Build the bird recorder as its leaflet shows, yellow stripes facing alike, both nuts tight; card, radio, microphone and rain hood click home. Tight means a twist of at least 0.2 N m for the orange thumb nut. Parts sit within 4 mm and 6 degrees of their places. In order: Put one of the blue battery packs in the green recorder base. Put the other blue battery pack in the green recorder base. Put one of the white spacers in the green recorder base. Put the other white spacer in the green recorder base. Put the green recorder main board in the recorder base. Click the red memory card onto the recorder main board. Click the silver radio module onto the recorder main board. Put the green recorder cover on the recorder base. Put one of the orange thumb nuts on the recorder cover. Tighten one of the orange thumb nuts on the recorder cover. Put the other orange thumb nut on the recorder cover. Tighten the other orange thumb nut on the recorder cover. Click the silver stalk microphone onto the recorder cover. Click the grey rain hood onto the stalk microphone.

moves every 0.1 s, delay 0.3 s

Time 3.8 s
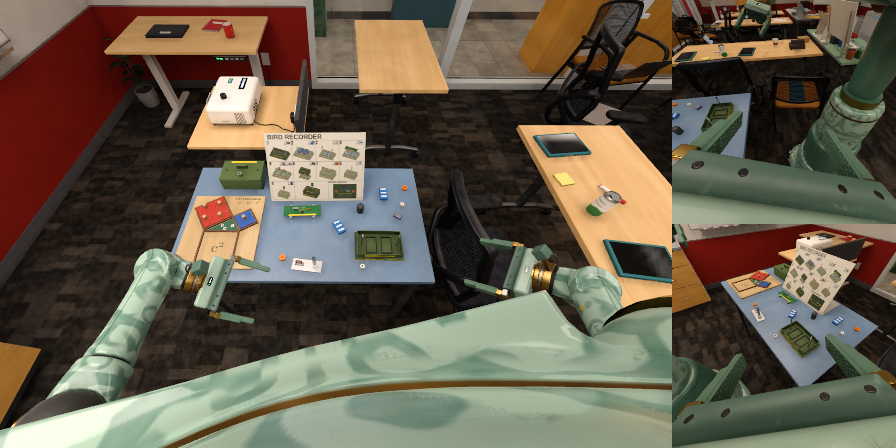C557 R589659326431551550547479586110e602601237 L456658302589545490478523405110e415607240

hold
R499497499500497500500 L494497499502504499500
R499493498500491499500 L485492497506510498500
R498488498499486499500 L478486495510516497500
R497485498499482499500 L474482494512520497500
R497484498499480499500 L474478493513522498500
R497484498499480499500 L476475492513522500500
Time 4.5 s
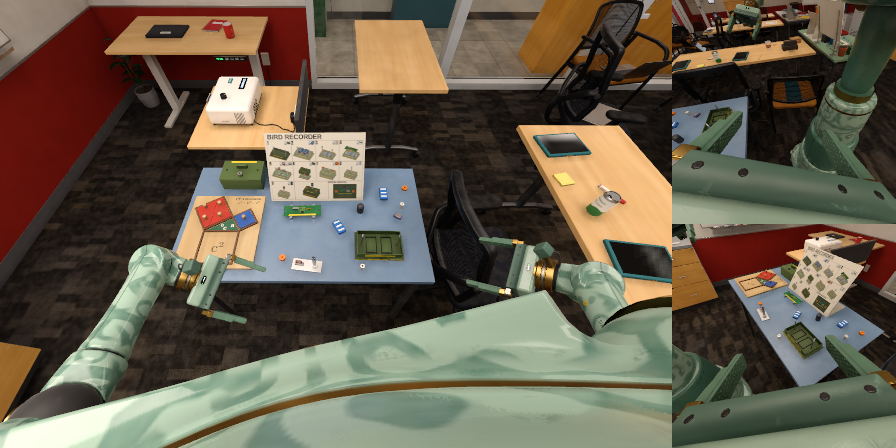C557 R588655325424553539533479592110e605598240 L449654300587544480463534414110e412604243

R497483497499479499500 L479471491513522501500
R497483497499479498500 L481470490512522502500
R496483499499479498500 L484468491511521503500
R495484500499479499500 L486466492511521504500e470474505
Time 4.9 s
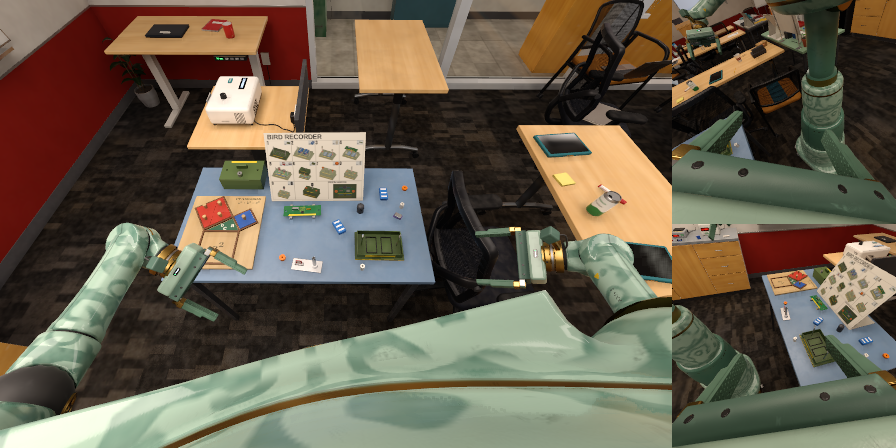C557 R587648324417555513503480598110e613593249 L439642296577551462438548438110e403598247

R495485500499479499500 L488466492511521504500e468469507
R495484500500479498500 L488464491511521504500e470466507
R495485501500479498500 L490463491510520504500e474464508
R495486501500480498500 L492463492510520504500e478463510
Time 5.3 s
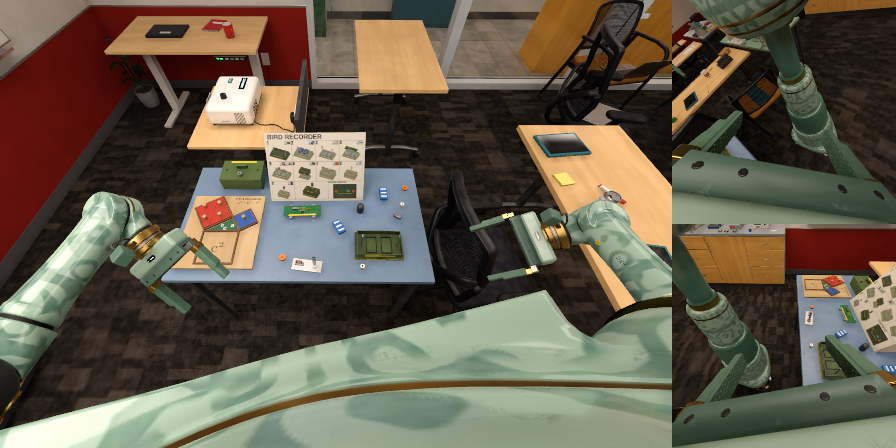C557 R585642323418557490475482595110e618587261 L434630293562562452421551465110e391588248

R495486503500480498500 L493462493510521503500e480462511
R494487504500479499500 L493461493510521503500e483461512
R494488504501479499500 L494461494509520504500e486461511
R493488505501479498500 L494460494509521504500e489460511
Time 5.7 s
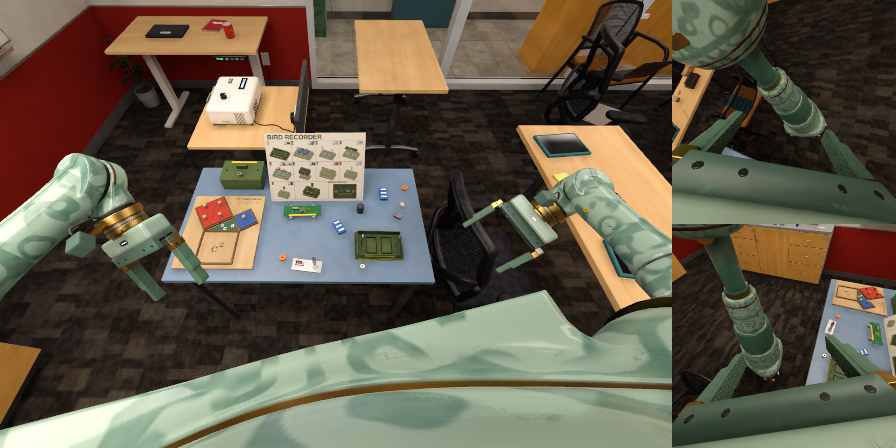C557 R582635324429560462443483580110e617583274 L429612290539575447412548504110e381572252

R492489505501479498500 L495461494509521504500e491458510
R492489506501479499500e490487529 L495460495510522503500e493457510
R492490507501479499500e491484530 L496460496509522503500e495453509
R492491508501479498500e489483528 L496460497509522503500e497446507
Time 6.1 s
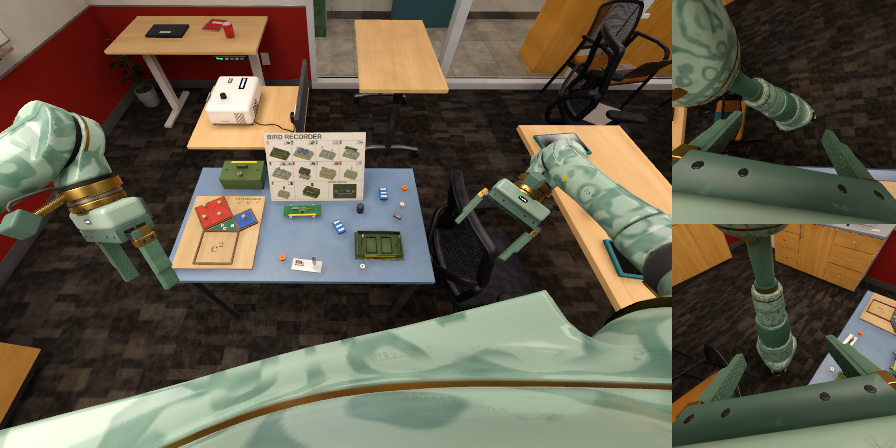C557 R579631326446562443420484558110e614579286 L427595287517585450416539538110e375555256

R492492508501479498500e486485527 L496461498509523502500e500441503
R492492508501479499500e484485527 L495461498509523502500e503440498
R491493508502478499500e483483527 L494462498508524502500e505443493
R491495508502479499500e482481526 L494464499508524502500e507449490
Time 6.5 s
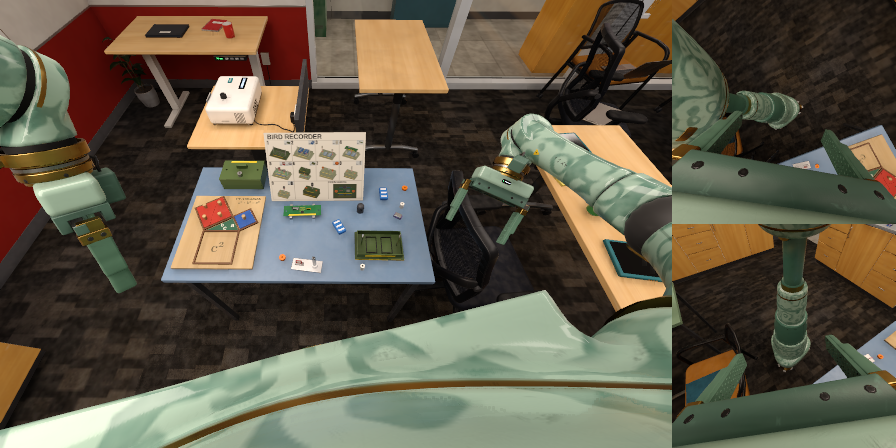C557 R576627329465564431407485533110e608572299 L425580286500591459431530565110e374532258

R492495510502479499500e480482525 L494464501508524501500e508453485
R492495511502478499500e478485522 L494464502508525501500e507460482
R491496511502478499500e477488519 L494466503507525501500e506468481
R491496511502479499500e477490517 L493469504507525500500e503477481
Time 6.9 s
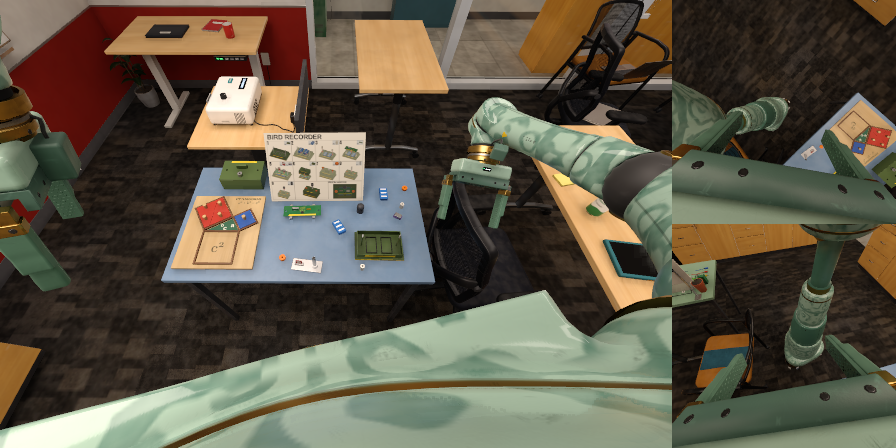C557 R572625334493566425401486497110e600565310 L423562286484596476463517591110e376509254

R490497512502478499500e477490515 L492470505507527500500e500486481
R490497512503478500500e477490514 L490471505506527500500e498493482
R490498512502478500500e478492511 L489474506505527500500
R490498513502478500500e478492510 L489475507506528501500
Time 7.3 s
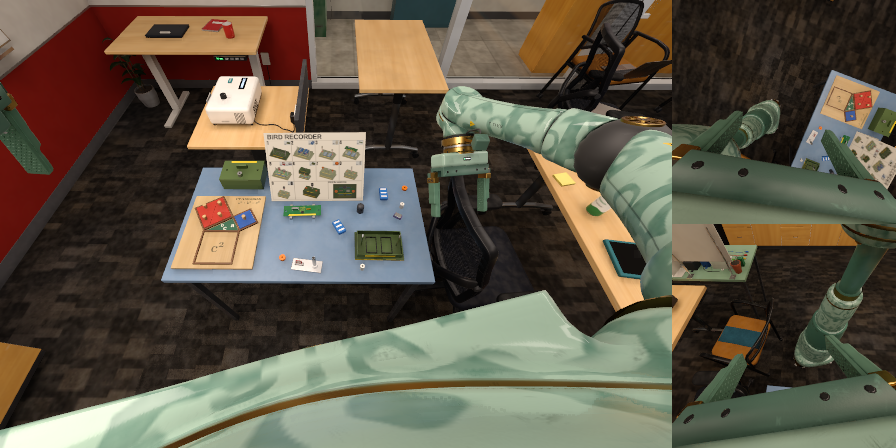C557 R569623339515568428406487468110e590560318 L420550288478597493497507600110e378499245

R492499510502484500500e484494508 L491483506504520501500
R496499504501493500500 L496493502501508501500
R500500501
L502499500500500500500
